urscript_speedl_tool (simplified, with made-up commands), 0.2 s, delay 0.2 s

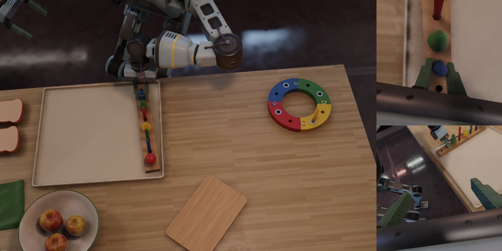R -572 1220 1213, 79 56 -25, -29 -2 -96, 110. L -205 1419 1032, -3 93 -37, -100 0 8, 25. Base. Camera 1464, -2 84 54, 100 2 0

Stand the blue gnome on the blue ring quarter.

right: speedl(in_tool([0.000, 0.000, 0.000, 0.00, 0.00, 0.00]), a=5)
right: rq_move(0)
left: speedl(in_tool([0.023, 0.000, -0.058, 0.00, 0.00, 0.00]), a=5)
left: rq_move(216)
set_base([0.000, 0.000, 0.00])
